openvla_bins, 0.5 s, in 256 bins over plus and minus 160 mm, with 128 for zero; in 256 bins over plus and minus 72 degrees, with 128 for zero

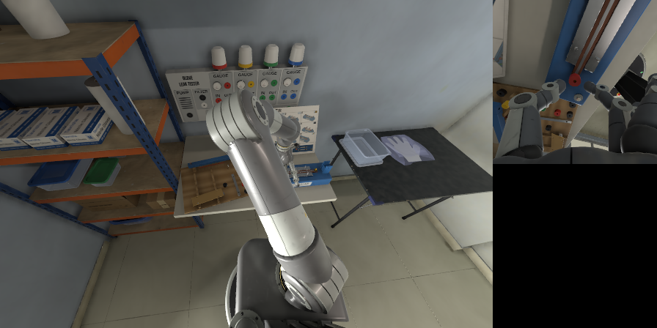R 167 31 899, 0 62 79, 46 70 -55, 33, tips 0 -29 176, 30 125 156, 0 27 178, -30 123 159. Base. Camera 1683, 0 -61 -79

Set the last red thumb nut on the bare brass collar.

101 123 114 128 86 76 57 128 128 128 128 128 128 128 128 128 128 128 128 128 128 128
